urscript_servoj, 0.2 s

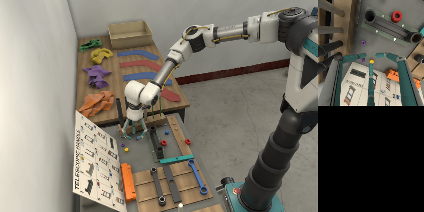R joints 74 30 -102 75 74 -63 -40, 678 -189 87, 11 -1 -99, -3 100 -2, 34, tips 0 -23 199, 20 12 200, -20 12 199. Torso joints 472. Base. Camera 610 594 951, -6 -76 -65, -100 10 -2
servoj([1.2890, 0.5189, -1.7880, 1.3173, 1.2997, -1.1083, -0.6940])
rq_move(205)
set_thumb([0.000, -0.023, 0.199])
set_index([0.020, 0.012, 0.200])
set_middle([-0.020, 0.012, 0.199])
set_torso([0.472])
set_base([0.000, 0.000, 0.0000])

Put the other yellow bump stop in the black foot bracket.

servoj([1.2668, 0.4514, -1.7547, 1.2000, 1.3203, -1.1126, -0.5696])
set_middle([-0.021, 0.012, 0.199])
set_base([0.000, 0.000, -0.0001])
